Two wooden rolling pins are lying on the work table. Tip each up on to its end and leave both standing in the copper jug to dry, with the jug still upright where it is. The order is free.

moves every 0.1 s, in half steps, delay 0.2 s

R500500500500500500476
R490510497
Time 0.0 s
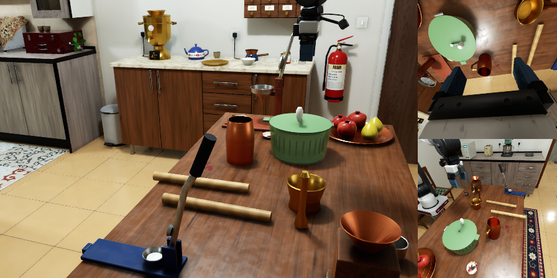C521 R579547542500600500468500405094e704448462

R473528492
R455552486
R442568480
R434578477
R431578478
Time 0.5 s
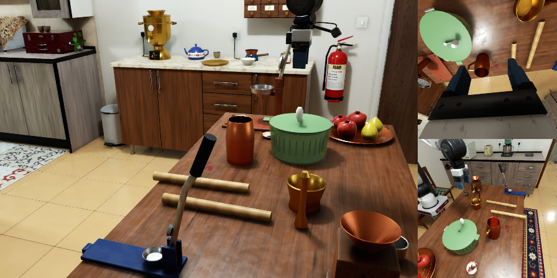C521 R572555540500600500468500405070e699450464

R431578478
R433580479
R433580479
R433578479
R434580477
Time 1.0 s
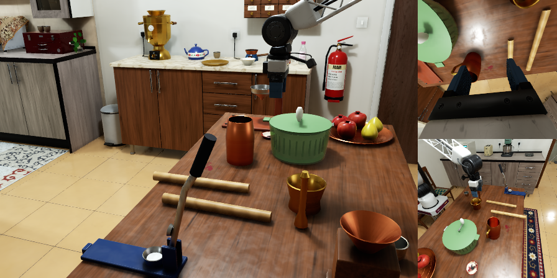C521 R553576534501600500468500405070e681457470

R434582477
R435580480
R435580480500498500500
R435580480
R436582478
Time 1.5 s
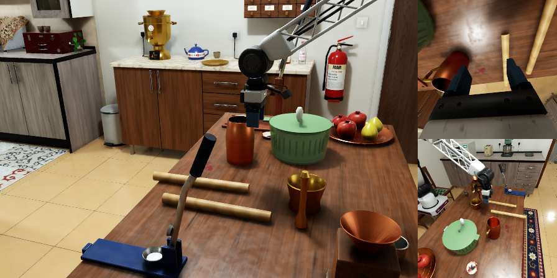C521 R533600528501600500468500405070e657471475

R434582477
R436582478
R439578481
R443572482
R454560485
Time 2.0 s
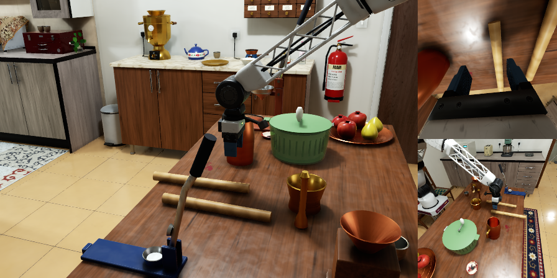C521 R518620523501600500469500405070e641482477

R467544490
R479524494
hold
hold
hold
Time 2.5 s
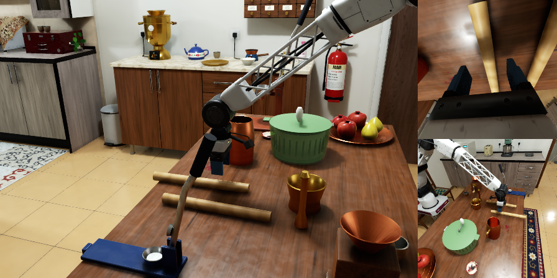C521 R508632520501600500469500405070e629493478

R500504500
R500528500
R499554502
R499568502
R499564502
R500550500
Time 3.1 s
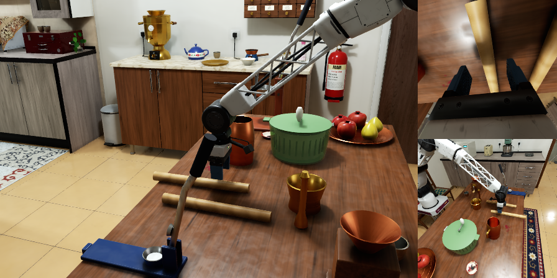C521 R508638520501600500469500405070e627495479

R500534500
R498518499
hold
R500498500
R500498500500500500460
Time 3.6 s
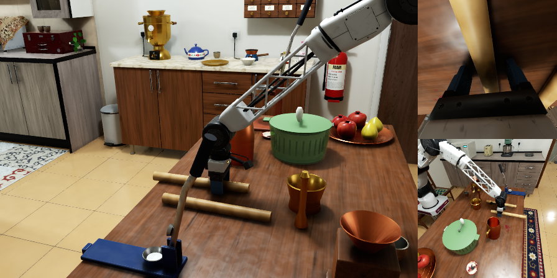C521 R508650520501600500469500405070e622501480

R500500500500500500460
R500500500500500500460
R500500500500500500460
R500500500500500500460
R500500500500500500461
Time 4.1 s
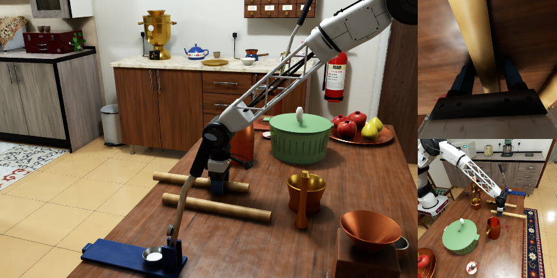C521 R508650520500600500469500405046e622501480

hold
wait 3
R500474500
R502444501
R501414506504496495500
R504400508507490488500
